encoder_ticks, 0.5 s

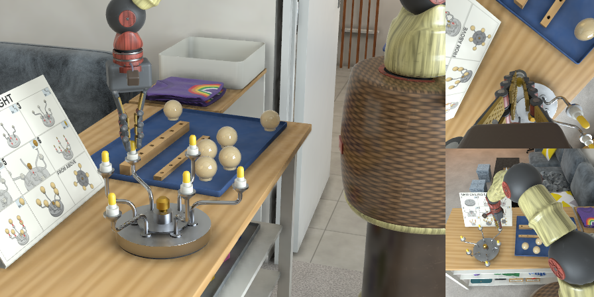R joints -13 35 30 71 -1 43 86, 683 147 1025, -1 -1 -100, -95 -30 1, 11. Torso joints 411. Base. Camera 436 1673 1602, 3 -93 -36, -100 -3 0
1903,2449,2392,2859,2040,2541,3023,11,411,0,0,2048

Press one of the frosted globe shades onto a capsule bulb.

1915,2387,2392,2903,2043,2560,3018,64,411,0,0,2048
